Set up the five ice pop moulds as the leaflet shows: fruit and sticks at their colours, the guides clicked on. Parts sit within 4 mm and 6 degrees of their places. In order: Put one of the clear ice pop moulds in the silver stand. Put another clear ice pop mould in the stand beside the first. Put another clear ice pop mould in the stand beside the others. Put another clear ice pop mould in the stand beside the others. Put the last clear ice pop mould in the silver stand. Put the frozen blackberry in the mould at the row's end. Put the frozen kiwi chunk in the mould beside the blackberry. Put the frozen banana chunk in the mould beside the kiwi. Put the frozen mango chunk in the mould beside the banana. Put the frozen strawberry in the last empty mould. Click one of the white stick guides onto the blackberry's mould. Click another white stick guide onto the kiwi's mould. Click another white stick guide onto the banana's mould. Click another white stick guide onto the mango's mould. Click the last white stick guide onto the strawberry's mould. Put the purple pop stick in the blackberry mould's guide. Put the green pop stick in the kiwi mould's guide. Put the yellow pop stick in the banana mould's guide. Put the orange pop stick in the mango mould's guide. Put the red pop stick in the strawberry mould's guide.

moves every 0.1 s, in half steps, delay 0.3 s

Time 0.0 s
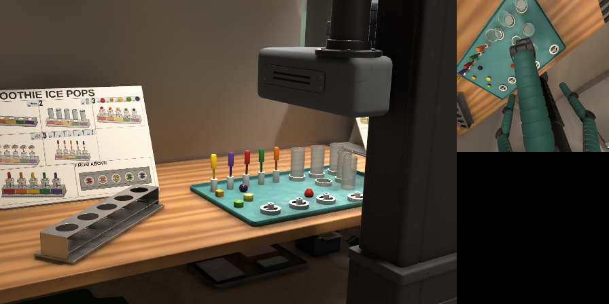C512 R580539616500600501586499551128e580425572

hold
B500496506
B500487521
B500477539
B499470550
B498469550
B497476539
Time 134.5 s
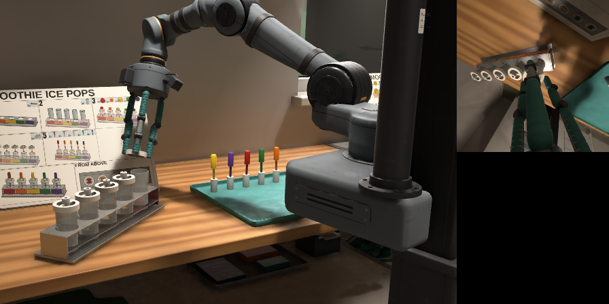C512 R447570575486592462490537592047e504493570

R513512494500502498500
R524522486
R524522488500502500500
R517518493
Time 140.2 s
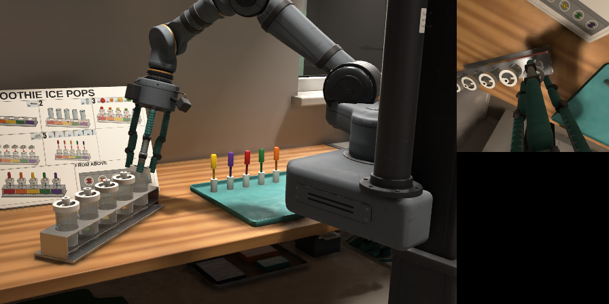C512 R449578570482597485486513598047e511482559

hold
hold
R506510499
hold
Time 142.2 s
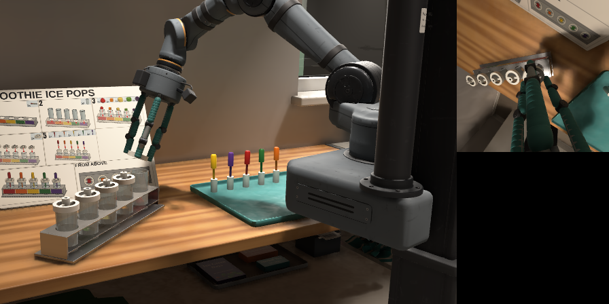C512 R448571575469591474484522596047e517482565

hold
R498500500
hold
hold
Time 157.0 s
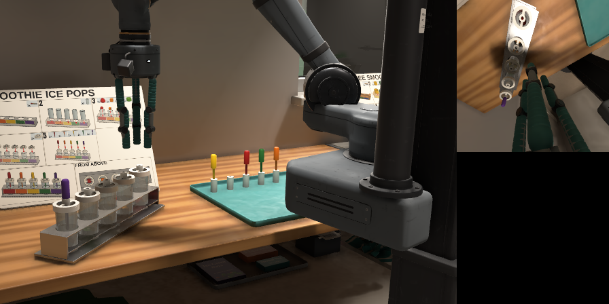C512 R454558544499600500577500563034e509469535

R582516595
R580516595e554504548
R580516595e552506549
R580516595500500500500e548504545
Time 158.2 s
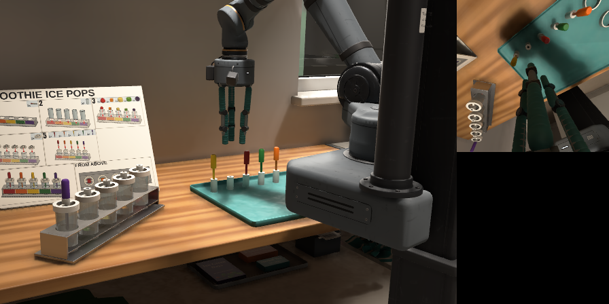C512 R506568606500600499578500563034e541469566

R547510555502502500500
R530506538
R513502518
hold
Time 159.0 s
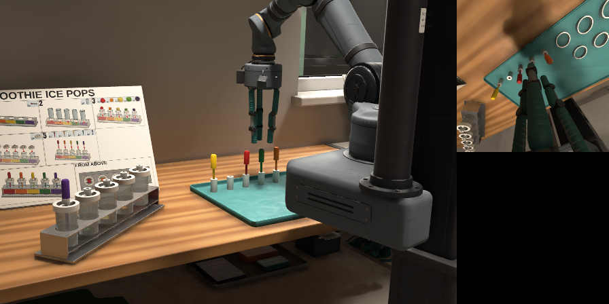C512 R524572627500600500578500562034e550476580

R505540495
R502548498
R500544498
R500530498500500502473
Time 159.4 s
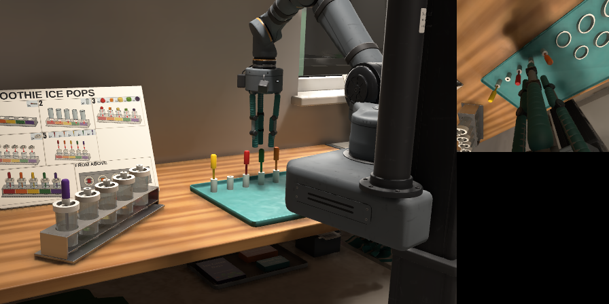C512 R525576627501600500578499562034e550476580

R500514500
R502504500500500500500
R500500500
hold
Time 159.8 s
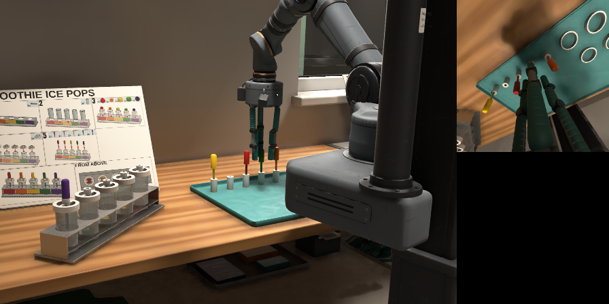C512 R525584626500600500578500562034e549479583

hold
hold
hold
hold
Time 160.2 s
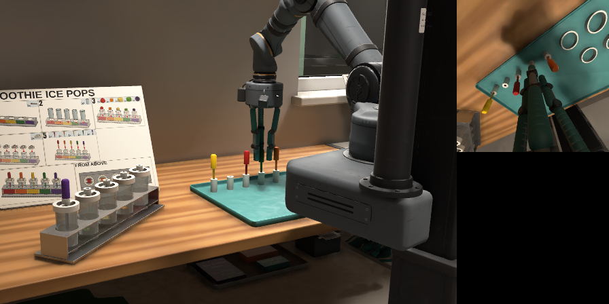C512 R525584626500600500578500562020e549479583

hold
R500496500
R500480500
R500458500
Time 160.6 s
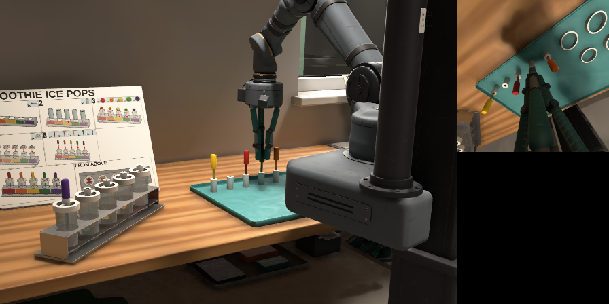C512 R525584626500600500578500562013e549479583

R498424498
R491398493
R476388475
R459392456
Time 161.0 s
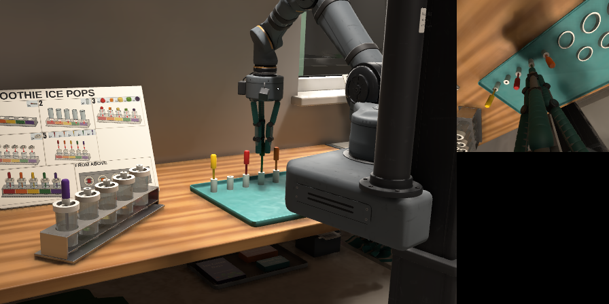C512 R525577626500600500578500562013e550477581

R437416433
R420442417e472480450
R410468407
R408484403
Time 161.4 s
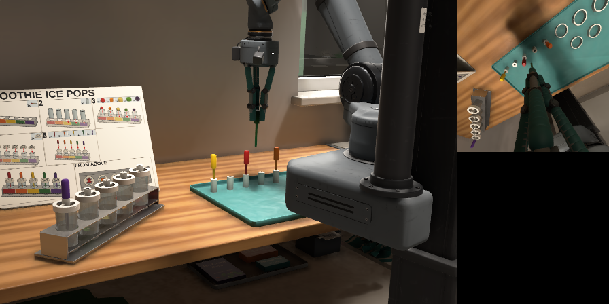C512 R518554620499600501579500562013e550469572

R408498401
R410504403
R410506405
R408504403
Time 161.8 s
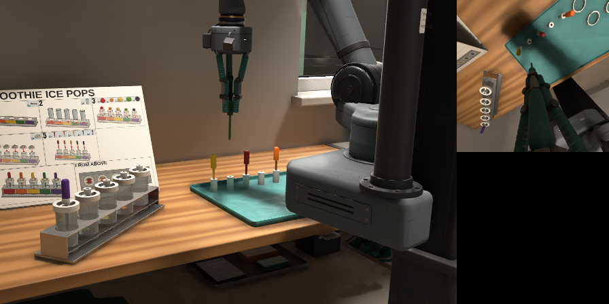C512 R502548602500600501578499562013e543465561

R408504403
R408504403
R410504405
R410506405500500500500
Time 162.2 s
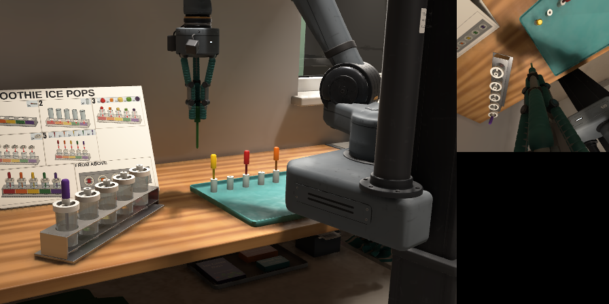C512 R479549578500600500578500562013e532464552

R408504405
R408506403
R408506405e424532455
R410506407
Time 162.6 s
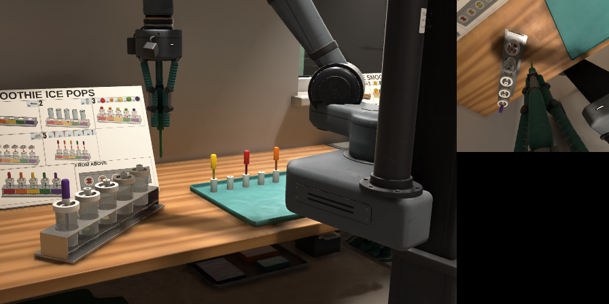C512 R460550557501600500578499562013e517466543

R415508410
R423510419500498502500
R444512442
R464510465
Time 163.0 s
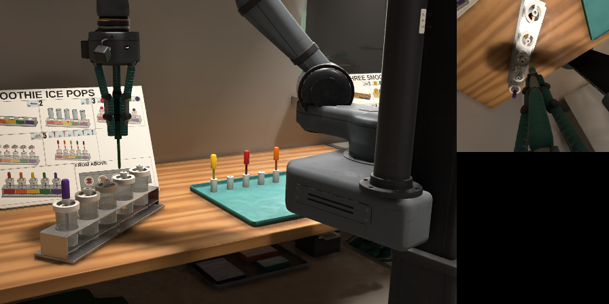C512 R440551536501600500579499562013e500473532

R484504486
R495502497
hold
hold
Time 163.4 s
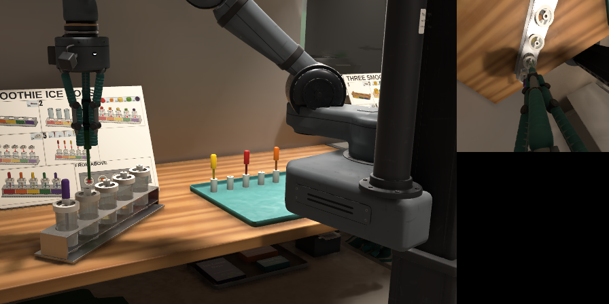C512 R430553524501600500578499562013e488479523

R501506492
R502512486
R500512488
R499510496
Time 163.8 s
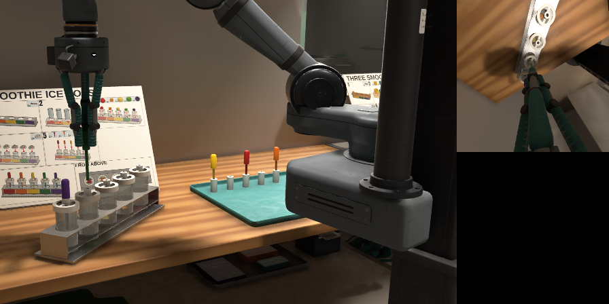C512 R429554524500600500578500562013e488479523

R500512500
R500512502
R500512502
R500512500
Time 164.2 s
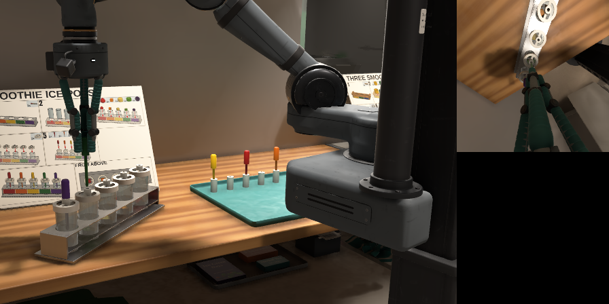C512 R429556522500600500578500563013e488480522

hold
hold
R502500500
hold
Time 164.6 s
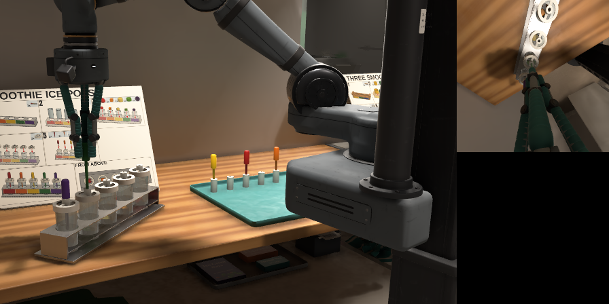C512 R429559522500600500578500562013e488480523

R500502500
R500516500
R500532500
R500546500
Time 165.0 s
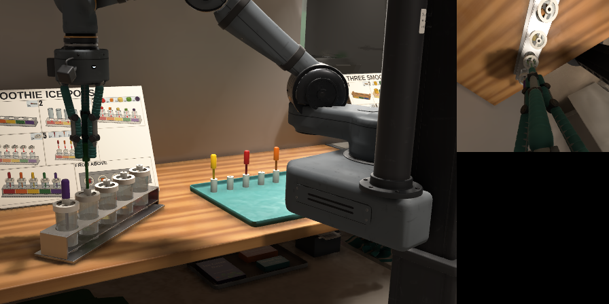C512 R430559522500600500578500563013e488480523

R500554500
R500546500
R500532500500500500515
R500516500
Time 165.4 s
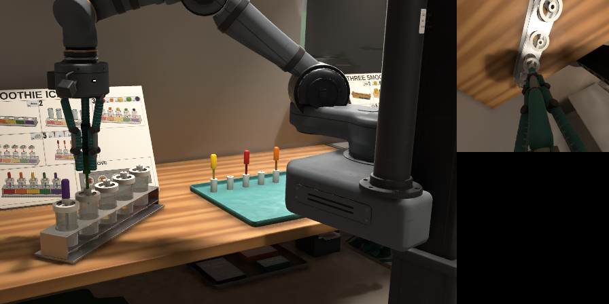C512 R430567522500600500578500563013e487482523

hold
hold
hold
hold
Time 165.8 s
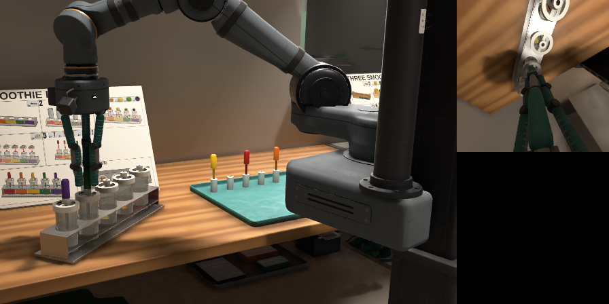C512 R430573522501600500578499562022e486485523

R500496500
R500482502
R500460502500500500506
R505430507
R512412514
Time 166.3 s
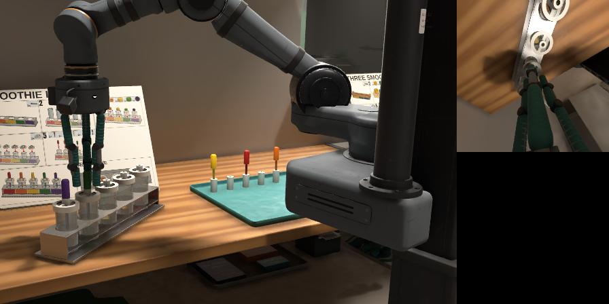C512 R430572522500600500578500563028e486485523

R526416534
R541436554
R557474578
R569508592e562482559
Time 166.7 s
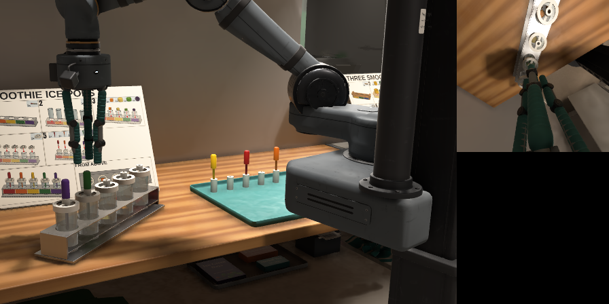C512 R430561523500600500578500563028e489479524

R574526598
R576528599
R574528598
R574530596
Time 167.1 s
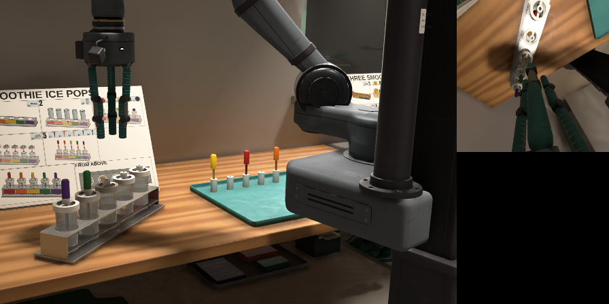C512 R442552539500600501578500563034e500473533

R574528598
R574528598500502500500
R574528598
R574528598500500500500
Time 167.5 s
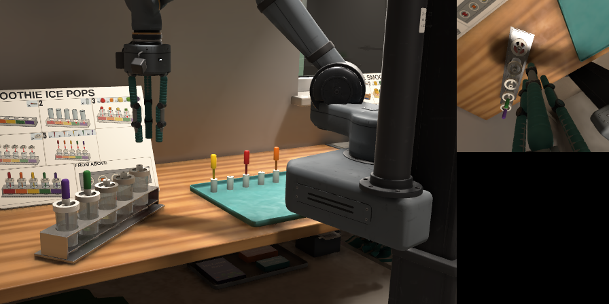C512 R458558561500600500578500563034e513471545

R574528598
R572528598
R567526591
R559522580
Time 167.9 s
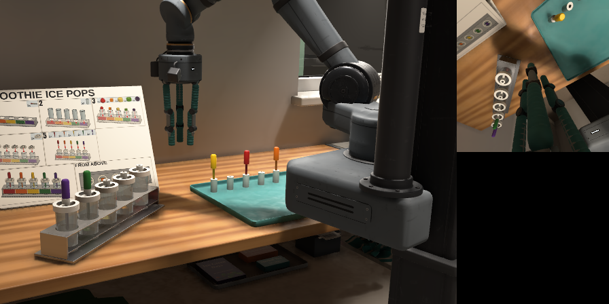C512 R472564580500600500578500562034e523471556

R543516558
R528510536
R513506518
R503502506
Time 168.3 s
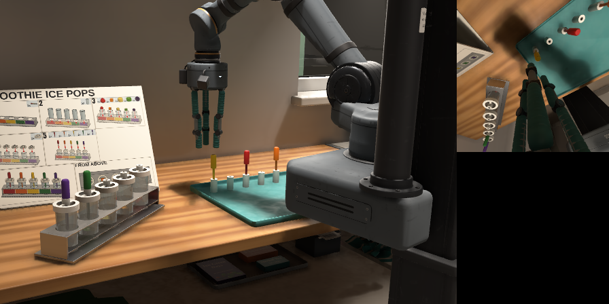C512 R489570602500600500578500562034e530474567

R500500500500500500500
hold
hold
R498512500
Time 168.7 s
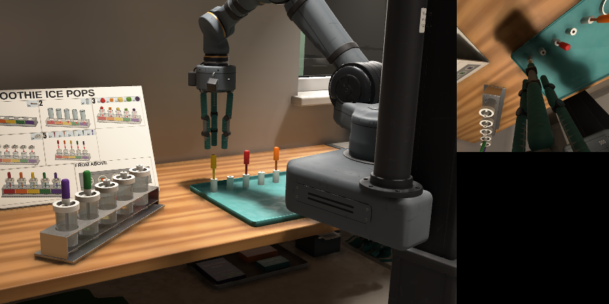C512 R493572608500600500578500562034e531475570

R496526503
R498542500
R500550500
R500544500
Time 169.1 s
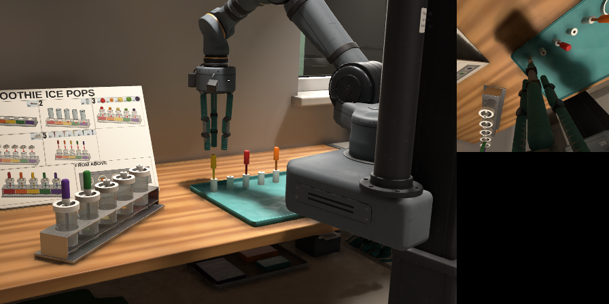C512 R492574608500600500578500562034e531475571

R500528500500500502474
R500514500
hold
hold
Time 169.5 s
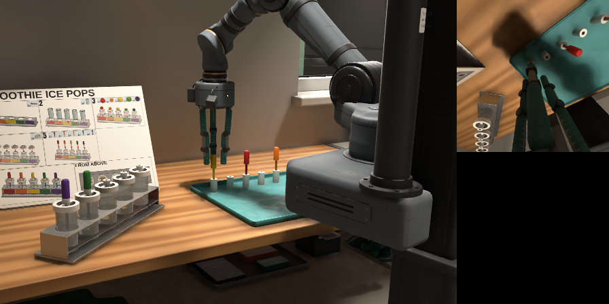C512 R492583608500600499578500562034e528479573

hold
hold
hold
R500500500500500500494
